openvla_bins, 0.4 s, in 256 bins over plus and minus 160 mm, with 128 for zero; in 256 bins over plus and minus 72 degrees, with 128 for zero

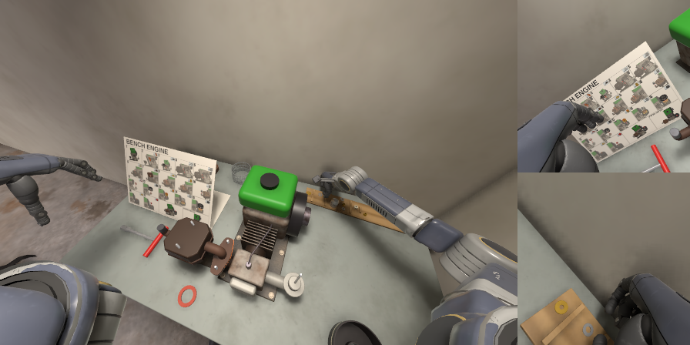R 291 81 784, -1 68 73, 5 -73 68, 15, tips 17 26 106, 17 68 107, 6 44 74, -10 40 66, -22 39 60. L -411 52 378, 0 68 73, -25 71 -66, 96, tips 15 12 123, 21 -106 124, 4 -106 125, -13 -107 122, -28 -104 102. Base. Head 5 47. Camera 675, 0 -68 -73

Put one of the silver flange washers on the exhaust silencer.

129 134 136 128 129 128 40 128 128 128 128 128 128 128 128 128 128 128 128 128 128 128 128 128 128 128 128 128 255 128 128 128 128 128 128 128 128 128 128 128 128 128 128 128 128 128 128 128 128
